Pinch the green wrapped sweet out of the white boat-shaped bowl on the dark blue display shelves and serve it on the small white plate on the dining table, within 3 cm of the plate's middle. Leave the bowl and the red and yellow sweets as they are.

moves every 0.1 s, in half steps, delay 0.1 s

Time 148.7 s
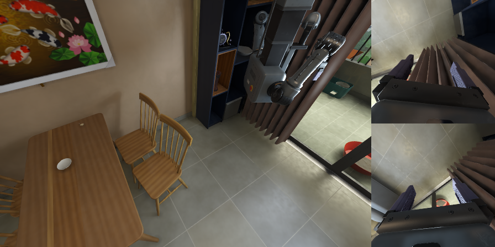C547 R745663529500600500502500600094e689579468 L730650632500600500502500600094e653586630

hold
hold
hold
hold
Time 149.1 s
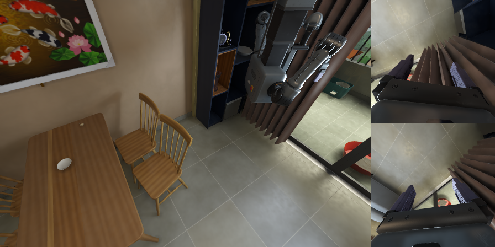C547 R746663527500600500503500600094e689579466 L732650630500600500503500600094e657587628

hold
hold
hold
L502502502
L508506508496496500500
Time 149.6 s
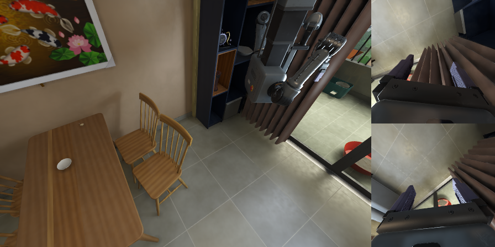C547 R746663527500600500503500600094e689579466 L732650630500600500503500600094e657587628

L513514519492490498500e506504506
L518522531490486498500e506506508
L524528541488484497500e511508513
L527538553486480495500e513512517
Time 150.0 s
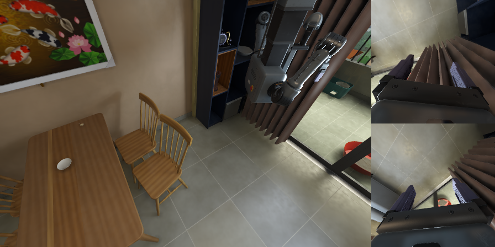C547 R746663527500600500503500600094e689579466 L735653634501600495497506600094e658588630

L527546567484474495500e513516521
L522552581484470495500e515518523
L515558595486466495500e515520525
L507564608488464495500e515524527
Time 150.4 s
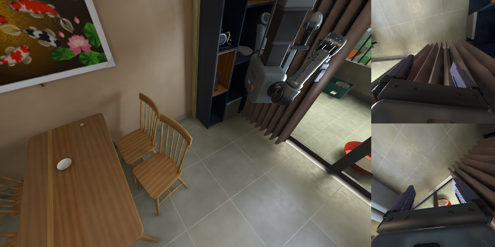C547 R746663527500600500503500600094e689579466 L741663649506598483478518596094e662591634

L492568622490462496500e515526527
L474570629494462498500e511526527
L455570636498462500500e511528527
L439568637500462500500e509528526
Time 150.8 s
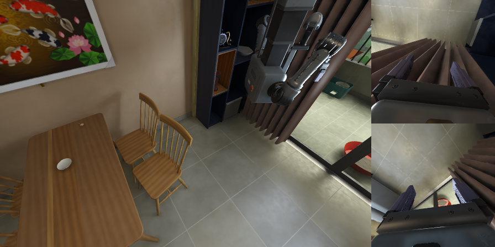C547 R746663527500600500503500600094e689579466 L739678675514597478453526584094e666596640

L421562634504464502500e505528524
L406554627508466506500e505526522
L396544617510470508500e505524520
L391532607510474508500e503522518
